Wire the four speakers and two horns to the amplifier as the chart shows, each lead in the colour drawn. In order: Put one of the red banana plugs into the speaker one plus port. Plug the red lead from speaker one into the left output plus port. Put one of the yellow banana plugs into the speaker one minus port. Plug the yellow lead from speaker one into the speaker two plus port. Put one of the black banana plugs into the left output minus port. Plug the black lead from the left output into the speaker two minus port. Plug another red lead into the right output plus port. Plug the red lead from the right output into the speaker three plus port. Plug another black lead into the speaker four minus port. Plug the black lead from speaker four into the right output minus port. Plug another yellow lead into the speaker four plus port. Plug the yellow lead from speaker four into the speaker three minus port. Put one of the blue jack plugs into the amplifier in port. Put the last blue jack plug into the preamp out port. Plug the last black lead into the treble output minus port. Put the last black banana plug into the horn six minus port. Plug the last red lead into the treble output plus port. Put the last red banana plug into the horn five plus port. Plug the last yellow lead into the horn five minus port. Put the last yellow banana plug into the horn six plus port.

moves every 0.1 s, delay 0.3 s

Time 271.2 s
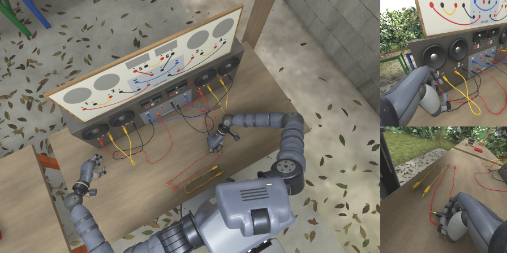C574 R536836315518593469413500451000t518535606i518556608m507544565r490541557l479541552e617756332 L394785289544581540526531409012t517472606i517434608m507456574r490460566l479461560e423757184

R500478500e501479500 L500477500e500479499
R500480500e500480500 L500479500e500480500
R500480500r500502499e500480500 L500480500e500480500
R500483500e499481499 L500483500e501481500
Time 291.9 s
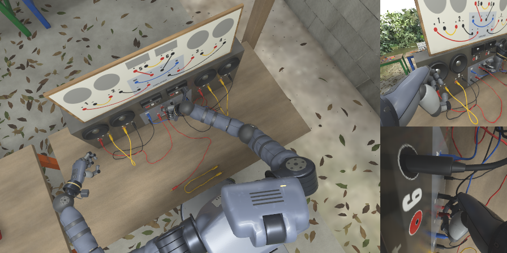C574 R460802364408536516538592508000t513541604i518561611m507545562r490543556l478542551e564758319 L394767288543581540526531409012t517472606i517434608m507456574r490460566l479461560e423739184

hold
R495501514
R495502513
hold
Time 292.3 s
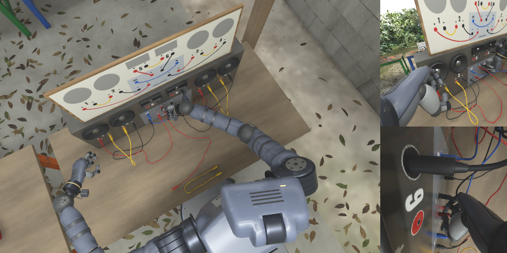C574 R460802364408537516538592507000t513541604i518561611m507545562r490543556l478542551e564757319 L394767288543581540526532409012t517472606i517434608m507456574r490460566l479461560e423739184

R494502512
R494501512
hold
R495501513
hold
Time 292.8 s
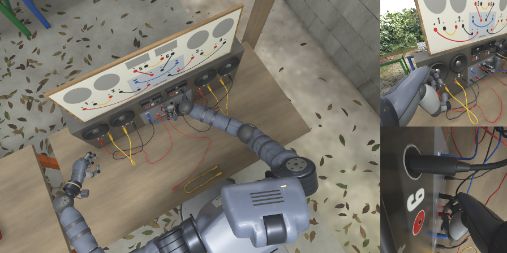C574 R460802364409537516539592507000t513541604i518561611m507545562r490543556l478542551e563757319 L394767288543581540526532409012t517472606i517434608m507456574r490460566l479461560e423739184

hold
R498502508502498501500e503498504
R500502504503498502500e507501502
R500502503e505501501
R499502504
R497502508500499500500
